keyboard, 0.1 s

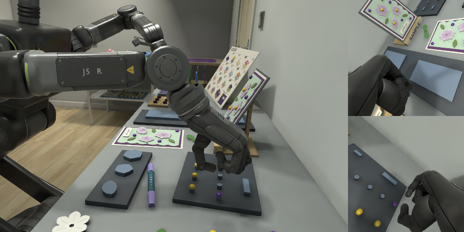R 94 254 412, 0 100 -1, 99 0 -11, 6, tips 17 31 107, 18 63 108, 7 43 74, -10 41 66, -21 39 60. L -16 212 962, 0 100 0, -74 0 67, 0, tips 21 -44 80, 18 -46 124, 7 -44 75, -10 -40 66, -22 -39 60. Base. Camera 325, 1 32 95, 100 -3 0

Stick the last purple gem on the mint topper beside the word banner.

R> f4
